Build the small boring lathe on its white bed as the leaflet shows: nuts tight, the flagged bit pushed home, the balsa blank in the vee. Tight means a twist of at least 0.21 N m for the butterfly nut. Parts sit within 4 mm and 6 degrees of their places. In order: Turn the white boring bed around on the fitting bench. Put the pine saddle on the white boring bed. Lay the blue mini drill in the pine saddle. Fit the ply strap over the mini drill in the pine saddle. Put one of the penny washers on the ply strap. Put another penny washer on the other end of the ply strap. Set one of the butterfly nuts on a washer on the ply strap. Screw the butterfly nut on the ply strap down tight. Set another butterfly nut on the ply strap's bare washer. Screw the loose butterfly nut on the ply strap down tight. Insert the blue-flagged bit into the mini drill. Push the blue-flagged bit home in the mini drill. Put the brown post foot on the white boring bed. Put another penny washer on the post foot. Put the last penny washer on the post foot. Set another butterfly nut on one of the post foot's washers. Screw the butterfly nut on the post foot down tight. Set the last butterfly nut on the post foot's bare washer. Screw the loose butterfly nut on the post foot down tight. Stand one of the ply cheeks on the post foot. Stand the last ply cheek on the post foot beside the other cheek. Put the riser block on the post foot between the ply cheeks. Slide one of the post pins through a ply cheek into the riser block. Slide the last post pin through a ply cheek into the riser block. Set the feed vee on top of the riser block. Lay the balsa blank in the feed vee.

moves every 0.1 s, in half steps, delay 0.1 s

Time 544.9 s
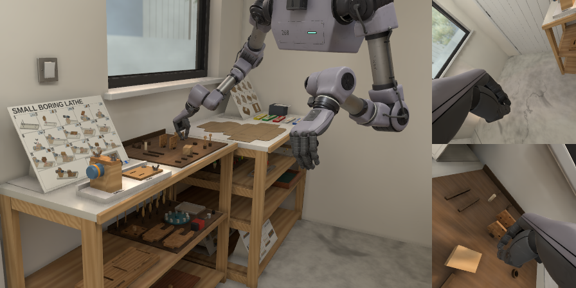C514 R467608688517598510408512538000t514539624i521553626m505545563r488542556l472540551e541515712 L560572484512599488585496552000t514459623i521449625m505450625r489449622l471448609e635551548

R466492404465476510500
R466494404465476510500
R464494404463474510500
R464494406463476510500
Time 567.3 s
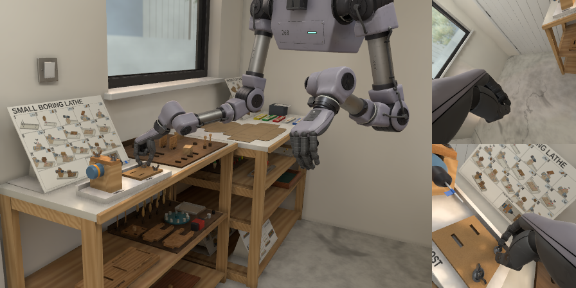C514 R437614604498600499406499533005t515532625i522561625m505543574r489540566l473538559e534554631 L560572484512599488585496552000t514459623i521449625m505450625r489449622l471448609e635551548

R500496498502606500500
R500490500504524500500
R498484502504436500500i500501500
R502484506502390498500
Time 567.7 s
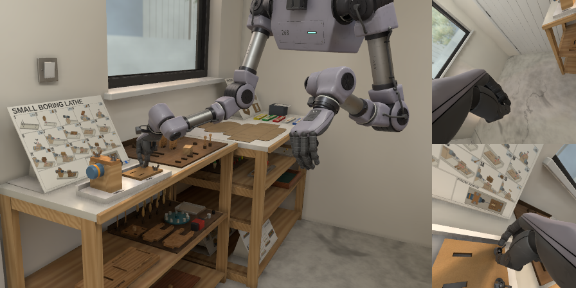C514 R437613603498600501441498581006t514531625i522560625m505543574r489540566l473538559e525550619 L559572484512599488585496552000t514459623i521449625m505450625r489449622l471448609e635551548

R498482504500380500500
R494484502498378500500
R496488502498380500500
R496490500498380502500
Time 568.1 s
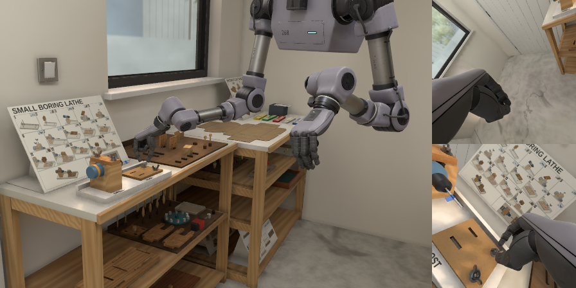C514 R437610604499600500401498511006t515532625i522561625m505543574r489540566l473538559e536554636 L560573484512599488585496552000t514459623i521449625m505450625r489449622l471448609e635551547

R496496498498378502500
R496498498498380500500
R494496496496376498500
R496496496496378498500
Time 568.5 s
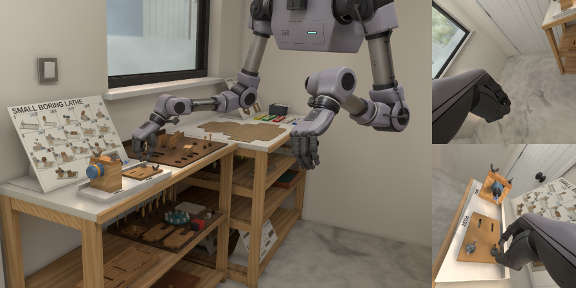C514 R437609604498600500427498432006t515532625i522561625m505543574r489540566l473538559e528552654 L560573484512599488585496552000t514459623i521449625m505450625r489449622l471448609e635551547

R496496496496380498500
R498496496498378498500
R496494494498380498500
R498494494498386496500
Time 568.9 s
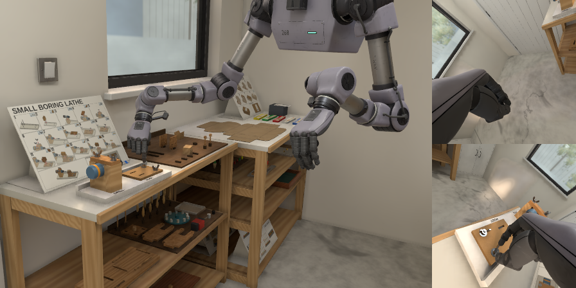C514 R436609604499600499506499400006t515532625i522561625m505543574r489540566l473538559e506544653 L560573484512599488585496552000t514459623i521449625m505450625r489449622l471448609e635551548

R500496494500390496500
R502504494500420496500
R504518496500462498500
R504520500
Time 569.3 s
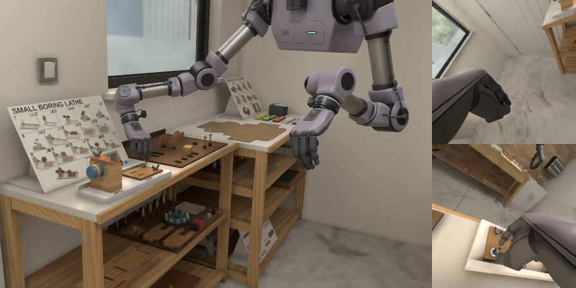C514 R436610603502600498570498429006t515532625i522561625m505543574r489540566l473538559e488532632 L559572484512599488585496552000t514459623i521449625m505450625r489449622l471448609e635551548

hold
hold
hold
hold
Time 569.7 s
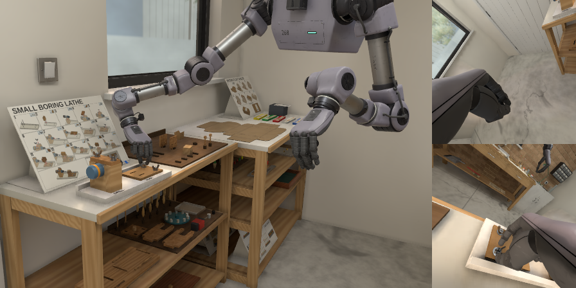C514 R436612603502600499573498432006t515532625i522561625m505543574r489540566l473538559e485528628 L560573484512599488585496552000t514459623i521449625m505450625r489449622l471448609e635551548

hold
hold
R500500498
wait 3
R498504500500530500500
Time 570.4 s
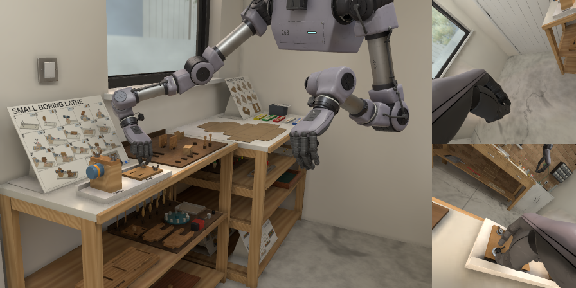C514 R436612603502600499573498432006t515532625i522561625m505543574r489540566l473538559e485528628 L560573484512599488585496552000t514459623i521449625m505450625r489449622l471448609e635551547

R498508502500562500500
R503510508500576498500
R500506504498590500500
R500502502498606502500
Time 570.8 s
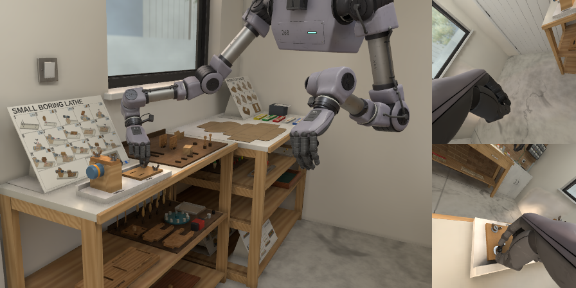C514 R436613603502600499539498408006t515532624i522562625m505543574r489540566l473538559e494537640 L560573484512599489585496552000t514459623i521449625m505450625r489449622l471448609e635551547

R504502504498620502500i500500501
R502500502498622500500
R502500502498618502500i500499500
R502500502500616502500
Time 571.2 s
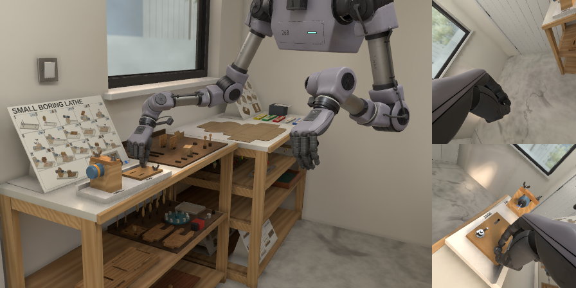C514 R436614604501600498457499410006t515531625i522562626m505543574r489540566l473538559e515548655 L560573484512599488585496552000t514459623i521449625m505450625r489449622l471448609e635551547

R502500500500616504500
R502500500500612504500
R504500500502610502500i500499500
R502500500502614502500
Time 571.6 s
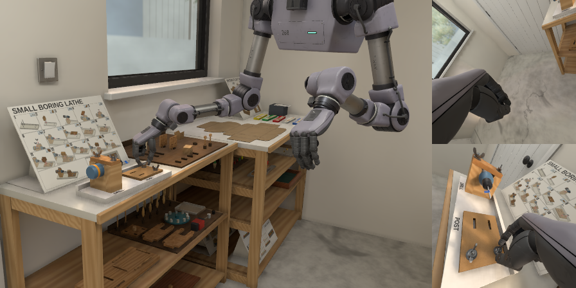C514 R437614604499600498408498461006t515531625i522562626m505543574r489540566l473538559e533553647 L560573484512599488585496552000t514459623i521449625m505450625r489449622l471448609e635551547

R502500498502616502500
R502500498504618502500i500499500
R502500498504622502500
R502498496504620500500
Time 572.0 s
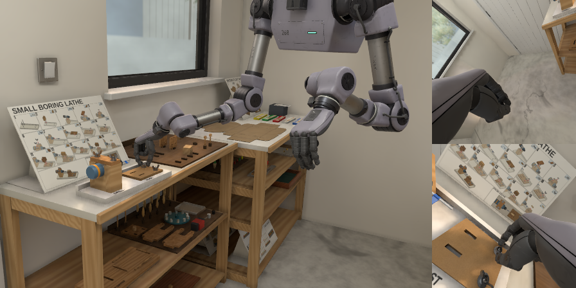C514 R437614604498600500414499551006t515531625i522561626m505543574r489540566l473538559e533553630 L560572484512599488585496552000t514459623i521449625m505450625r489449622l471448609e635551548

R502494498504578500500t501501499
R498488500504488500500
R500486504502414500500
R500482506500384500500
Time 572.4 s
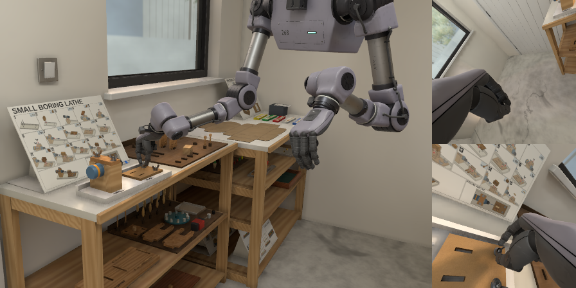C514 R437612604498600501430498571006t515531624i522561626m505543574r489540566l473538559e526550620 L559572484512599488585496552000t514459623i521449625m505450625r489449622l471448609e635551548

R496480502500378500500i500501500
R496484502500378502500t500500501
R496490500498378502500
R496496502498376500500
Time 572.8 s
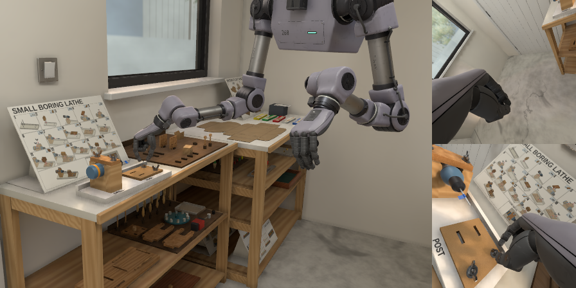C514 R437609604498600500400498492006t515532624i522562626m505543574r489540566l473538559e536554637 L560572484512599488585496552000t514459623i521449625m505450625r489449622l471448609e635551547

R496498500498380500500
R496496498498378500500
R496496496498378498500
R496498496498378498500
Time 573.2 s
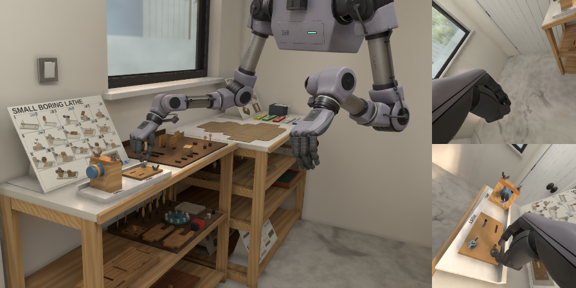C514 R436609604498600499441498419006t515532625i522562626m505543574r489540566l473538559e526551655 L560573484512599488585496552000t514459623i521449625m505450625r489449622l471448609e635551547

R496496496496378498500
R498496496498380498500
R498496496498380498500
R500496494498386496500
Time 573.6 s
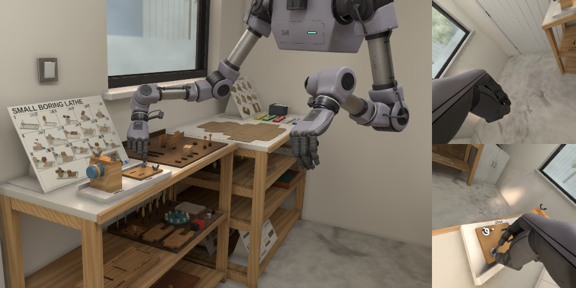C514 R436609603500600498524499403006t515532625i522562626m505543574r489540566l473538559e504543651 L560573484512599488585496552000t514459623i521449625m505450625r489449622l471448609e635551548

R502500496500400496500
R504510496500438498500
R504520498502480498500
R502522504502526498500
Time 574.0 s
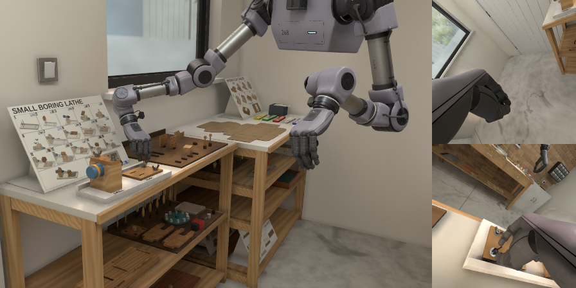C514 R436611602502600498572497431006t515532625i522562626m505543574r489540566l473538559e487531631 L559572484512599488585496552000t514459623i521449625m505450625r489449622l471448609e635551548

R498514502502558500500
R502510506502574500500
R502506502500590500500
R500502502498608500500i500499500
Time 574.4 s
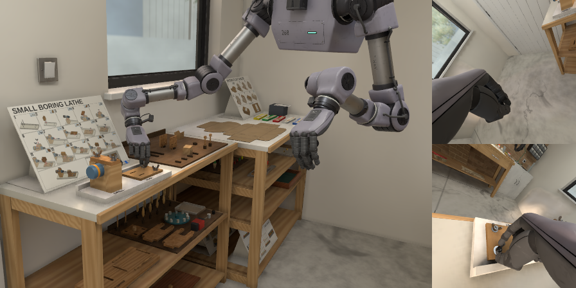C514 R436614603501600499539499408006t515532625i522562626m505543574r489540566l473538559e494537639 L560573484512599488585496552000t514459623i521449625m505450625r489449622l471448609e635551547

R502502504498620500500
R502500502498624502500i500499499
R502498500498618502500i500498499
R502498502498616504500
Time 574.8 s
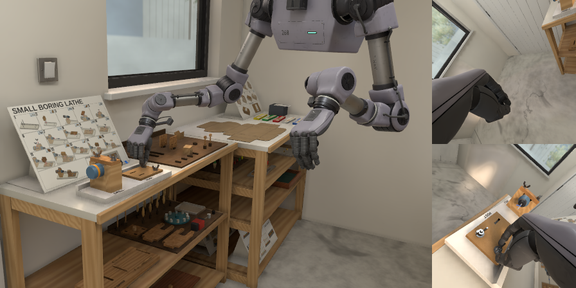C514 R436614604501600499466499406006t515532625i522562626m505543574r489540566l473538559e515548655 L560573484512599489585496552000t514459623i521449625m505450625r489449622l471448609e635551547

R502498502500616504500
R504498500500614504500
R502498500500612502500
R502500500502614502500t500500499
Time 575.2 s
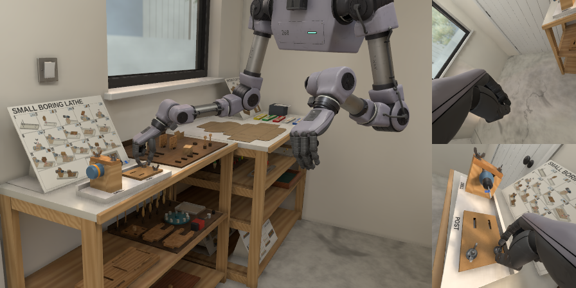C514 R437614604499600498405498470006t515531625i522562625m505543574r489540566l473538559e533553647 L560572484512599488585496552000t514459623i521449625m505450625r489449622l471448609e635551547

R502500498504616502500
R502498496504620502500
R502498498502622502500i500499500
R502498498502620502500t501502499i500497499
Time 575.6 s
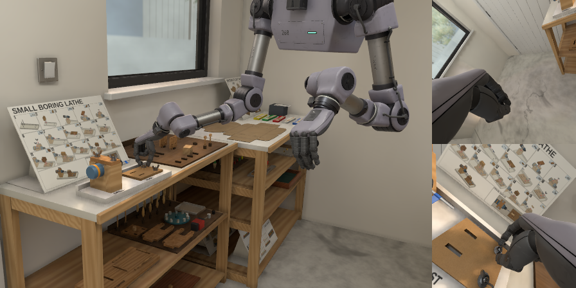C514 R437614604498600500414499551006t514531624i522561625m505543574r489540566l473538559e533553629 L560572484512599488585496552000t514459623i521449625m505450625r489449622l471448609e635551548

R500494498504578500500t501507498i499494498m500500498r500500498l500500499
R498486500504486500500t501511498i499491497m500500497r500500497l500500497
R500484504502414500500t502512497i499491497m500500497
R500482506500384500500t502508498i499495498m500500497r500500497l500500498
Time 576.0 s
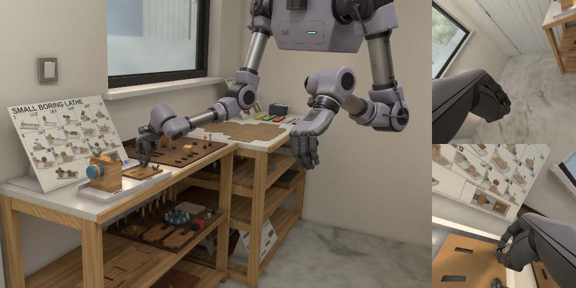C514 R437613603498600501429498571000t514536623i521554623m505543572r489540564l473538557e526550620 L559572484512599488585496552000t514459623i521449625m505450625r489449622l471448609e635551548

R496480502500378500500t500492502i501509503m500500503r500500503l500500503
R496484502498380502500t500491503l500500503
R496490502498378502500
R496494502498376500500r500500501
